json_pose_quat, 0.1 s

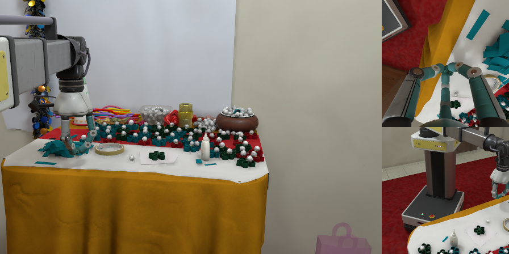R 504 574 830, 1 -1 -100, 80 60 0, 11, tips 0 -11 146, 12 7 147, -12 7 146. Camera 112 -353 1142, 62 74 -25, 77 -64 2
{"arm": {"position": [0.504, 0.574, 0.830], "rotation": [0.003, 0.445, 0.896, -0.001], "gripper": 0.011, "thumb": [0.000, -0.011, 0.146], "index": [0.012, 0.007, 0.147], "middle": [-0.012, 0.007, 0.146]}}

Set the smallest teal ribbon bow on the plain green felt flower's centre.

{"arm": {"position": [0.506, 0.573, 0.829], "gripper": 0.000, "thumb": [0.000, -0.009, 0.145], "index": [0.009, 0.006, 0.145], "middle": [-0.009, 0.006, 0.145]}}
